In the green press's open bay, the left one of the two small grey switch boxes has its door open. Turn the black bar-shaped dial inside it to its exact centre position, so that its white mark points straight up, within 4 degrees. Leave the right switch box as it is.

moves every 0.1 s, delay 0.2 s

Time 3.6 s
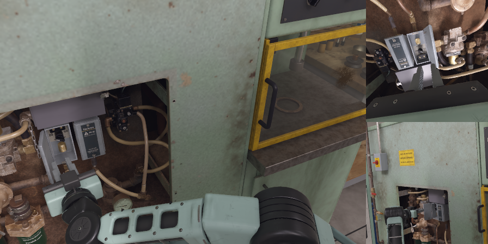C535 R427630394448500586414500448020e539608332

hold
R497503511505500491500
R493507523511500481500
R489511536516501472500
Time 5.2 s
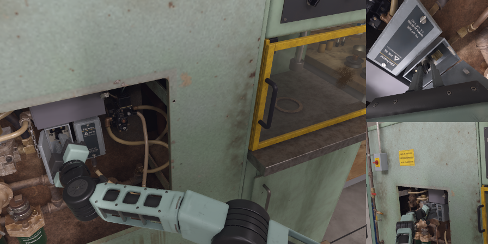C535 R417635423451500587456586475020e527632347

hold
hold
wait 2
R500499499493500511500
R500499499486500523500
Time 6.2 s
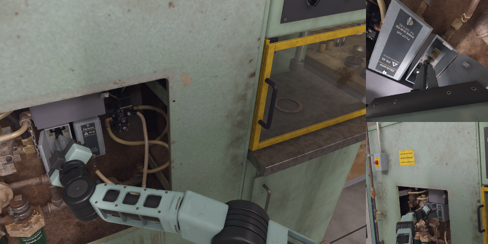C535 R417635423451499587437570465006e527633347

R500499499478499535500
R500499499483499526500
R500499499489499516500
R500499499494499508514
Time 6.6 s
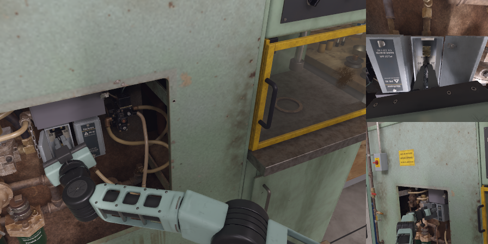C535 R417635423451499587414518452006e527633348

hold
hold
R500499499498499500500
R501499499
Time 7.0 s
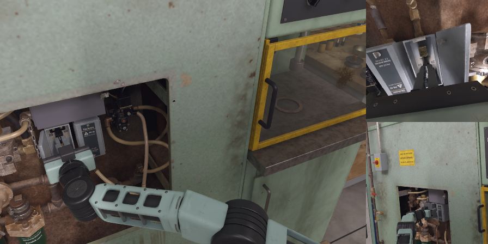C535 R417635423451499587413501451006e527633348

hold
hold
hold
R506499489
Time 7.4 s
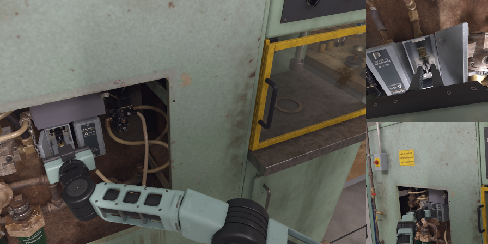C535 R416635423451500587413500451020e527632348

R512499476e509470481
R519497460
R524498452
R527498446
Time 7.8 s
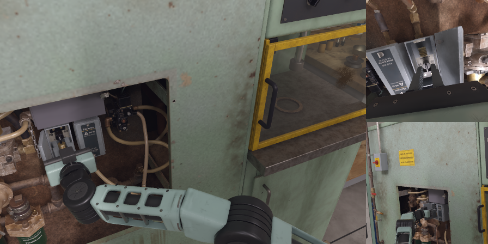C535 R418636419451500587413500451020e529627345

R526499447500500500540
R522499454500500500540
R516499465500501500540
R509499480500501500540
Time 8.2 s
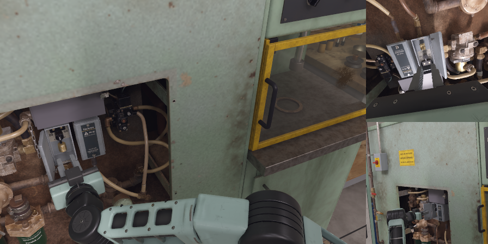C535 R427635401450500587413500450020e537611334

R504499492500501500540
R501499499500500500540
R500499499500500500540
R500499499500500500540
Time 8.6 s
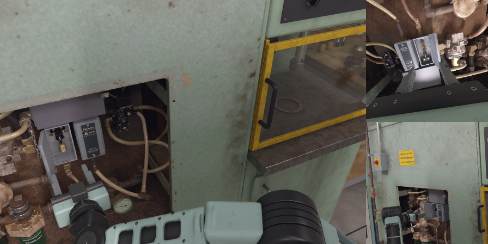C535 R432635392451500587413500451060e540607329

R501499499500500500529
hold
hold
hold
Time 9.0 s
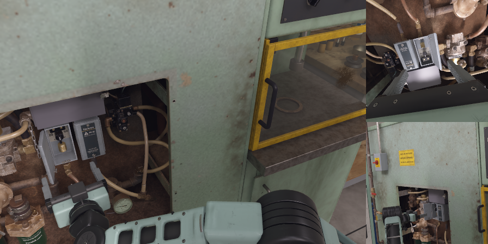C535 R431635392451500587413500451100e540607329

hold
hold
hold
hold
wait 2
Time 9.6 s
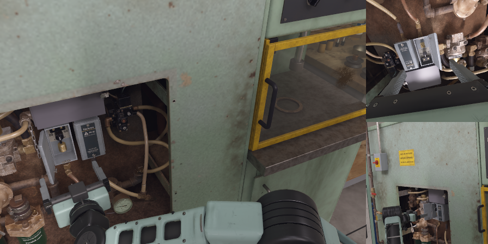C535 R431635392451500587413500451110e540606329

hold
hold
hold
hold
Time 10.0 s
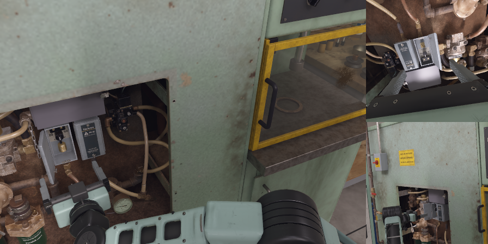C535 R431635392451500587413500451110e540606329

hold
hold
hold
hold
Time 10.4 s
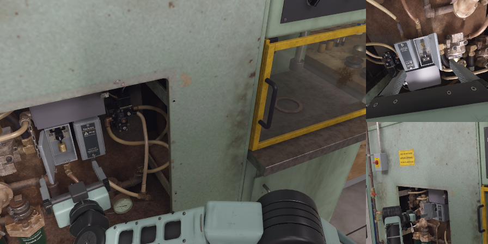C535 R431635392451500587413500451110e540606329

done
